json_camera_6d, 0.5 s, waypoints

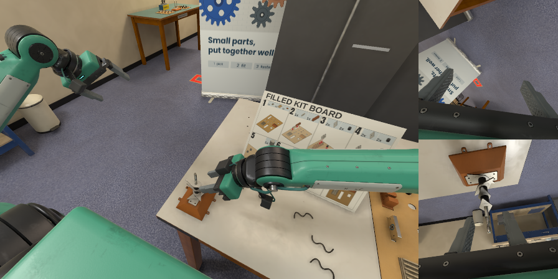R -2 122 525, -65 31 70, -41 63 -66, 46. L -316 -170 590, 32 15 93, -83 51 21, 110. Base. Camera 1384, 0 -72 -70
{"right": {"position": [-0.002, 0.122, 0.525], "rotation": [0.642, 0.713, 0.283, -0.410, 0.630, -0.659], "gripper": 0.046}, "left": {"position": [-0.316, -0.170, 0.590], "rotation": [0.446, 0.846, -0.292, -0.834, 0.511, 0.208], "gripper": 0.110}, "base": [0.000, 0.000, 0.000]}

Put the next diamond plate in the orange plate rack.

{"right": {"position": [-0.036, 0.141, 0.571], "rotation": [0.643, 0.710, 0.287, -0.407, 0.634, -0.658], "gripper": 0.046}, "left": {"position": [-0.316, -0.170, 0.590], "rotation": [0.446, 0.846, -0.292, -0.834, 0.511, 0.208], "gripper": 0.110}, "base": [0.000, 0.000, 0.000]}
